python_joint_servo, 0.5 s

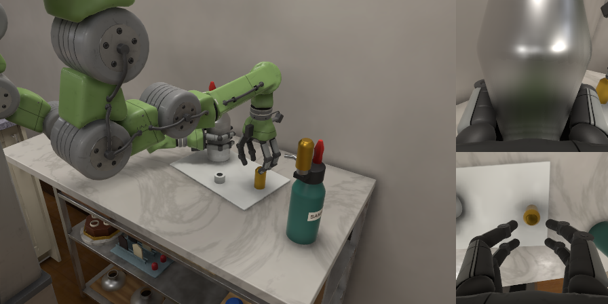R joints 10 -15 97 14 141 118 -126, 514 -271 1019, 0 0 -100, -23 -97 0, 45, tips 18 -31 147, 18 31 147, -18 30 146, -18 -31 146. L joints -17 -3 41 32 132 -41 -25, 636 -102 1011, 68 -73 0, -73 -68 0, 30, tips 19 27 144, 18 -19 143, -18 -20 143, -18 19 143. Torso joints 841. Base. Camera -293 -674 1556, 74 46 -49, 54 -84 2
right.servo_j([0.168, -0.261, 1.684, 0.251, 2.454, 2.053, -2.196])
right.gripper.move(0.045)
right.move_thumb(0.018, -0.031, 0.147)
right.move_index(0.018, 0.031, 0.147)
right.move_middle(-0.018, 0.030, 0.146)
right.move_ring(-0.018, -0.031, 0.146)
left.servo_j([-0.294, -0.050, 0.715, 0.558, 2.296, -0.721, -0.444])
left.gripper.move(0.030)
left.move_thumb(0.019, 0.027, 0.144)
left.move_index(0.018, -0.019, 0.143)
left.move_middle(-0.018, -0.020, 0.143)
left.move_ring(-0.018, 0.019, 0.143)
torso.move(0.841)
base.move(0.000, 0.000, 0.000)

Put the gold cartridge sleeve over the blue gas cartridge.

right.servo_j([0.167, -0.256, 1.572, 0.353, 2.459, 2.044, -2.188])
right.move_index(0.018, 0.030, 0.147)
right.move_middle(-0.018, 0.031, 0.146)
left.servo_j([-0.293, -0.067, 0.770, 0.512, 2.304, -0.726, -0.452])
left.gripper.move(0.015)
left.move_thumb(0.019, -0.002, 0.130)
left.move_index(0.017, 0.009, 0.133)
left.move_middle(-0.019, 0.009, 0.132)
left.move_ring(-0.019, -0.008, 0.134)
torso.move(0.839)
